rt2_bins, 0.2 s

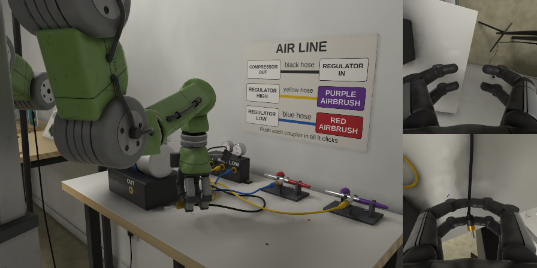R 299 -169 40, -1 2 -100, -70 -71 -1, 0, tips 18 -7 131, 18 6 131, -18 12 129, -18 -13 129. L 487 321 135, 0 0 -100, 11 99 0, 40, tips 19 28 130, 18 -28 131, -18 -28 131, -18 28 131. Base. Camera -329 -535 362, 86 47 -20, 48 -88 0

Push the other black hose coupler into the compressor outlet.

0 128 128 129 128 128 128 255 128 128 128 128 128 128 128 128 128 128 128 128 128 128 128 128 128 128 175 128 128 128 128 128 128 128 128 128 128 128 128 128 128 128
